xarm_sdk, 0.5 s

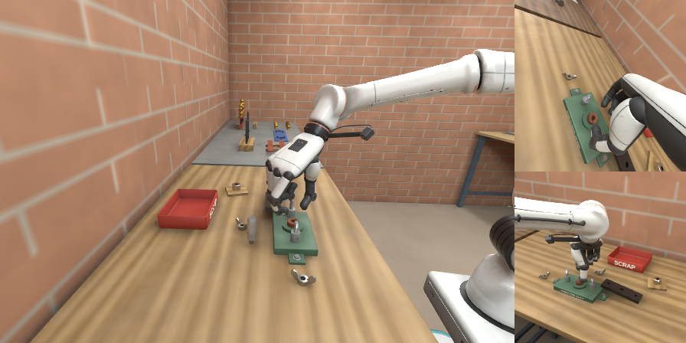R 587 -6 915, 1 1 -100, 69 72 1, 30, tips 22 29 161, 24 99 156, 8 62 105, -14 57 94, -30 55 84. Base. Camera 592 552 1223, 15 -93 -35, -99 -16 2
arm.set_servo_cartesian([587.1, -6.1, 915.1, 179.2, 0.2, 136.4])
arm.set_gripper_position(189)
arm.move_thumb(22.0, 28.9, 160.6)
arm.move_index(23.5, 98.8, 156.4)
arm.move_middle(8.3, 62.3, 105.3)
arm.move_ring(-14.1, 56.8, 93.7)
arm.move_little(-30.1, 55.4, 84.5)
base.move(0.0, 0.0, 0.0)

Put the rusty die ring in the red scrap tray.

arm.set_servo_cartesian([586.5, -4.7, 909.2, 179.5, -0.3, 137.8])
arm.set_gripper_position(144)
arm.move_thumb(23.4, 36.9, 153.6)
arm.move_index(24.6, 93.2, 154.7)
arm.move_middle(9.3, 62.2, 104.3)
arm.move_ring(-14.1, 56.8, 92.7)
arm.move_little(-29.8, 55.4, 84.3)
base.move(0.1, 0.0, 0.0)
